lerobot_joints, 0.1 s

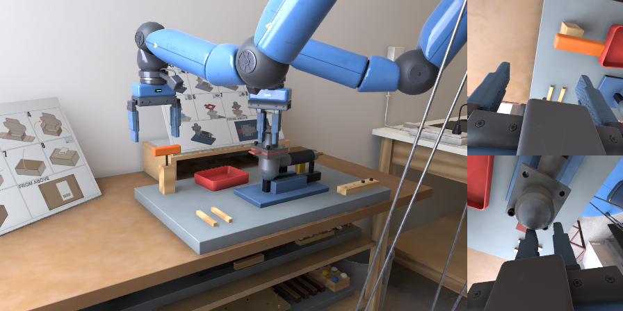R joints -43 22 84 0 -106 97, 437 114 197, 0 0 -100, -81 -58 0, 24. L joints 14 29 74 0 -103 -16, 589 343 203, 0 0 -100, -3 -100 0, 94. Torso joints 845. Base. Camera -310 746 419, 79 -56 -27, -57 -82 2
{"right_j1.pos": -42.8, "right_j2.pos": 21.9, "right_j3.pos": 84.4, "right_j4.pos": -0.1, "right_j5.pos": -106.2, "right_j6.pos": 97.1, "right_grip.pos": 25, "left_j1.pos": 14.1, "left_j2.pos": 28.9, "left_j3.pos": 74.3, "left_j4.pos": 0.2, "left_j5.pos": -103.4, "left_j6.pos": -15.7, "left_grip.pos": 100, "t1.pos": 845.0, "forward.pos": 0.0, "left.pos": 0.0, "turn_left.pos": 0.0}

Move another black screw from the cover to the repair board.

{"right_j1.pos": -42.8, "right_j2.pos": 21.7, "right_j3.pos": 83.6, "right_j4.pos": -0.1, "right_j5.pos": -105.1, "right_j6.pos": 97.2, "right_grip.pos": 25, "left_j1.pos": 14.1, "left_j2.pos": 28.9, "left_j3.pos": 74.3, "left_j4.pos": 0.2, "left_j5.pos": -103.4, "left_j6.pos": -15.7, "left_grip.pos": 100, "t1.pos": 845.0, "forward.pos": 0.0, "left.pos": -0.1, "turn_left.pos": 0.0}
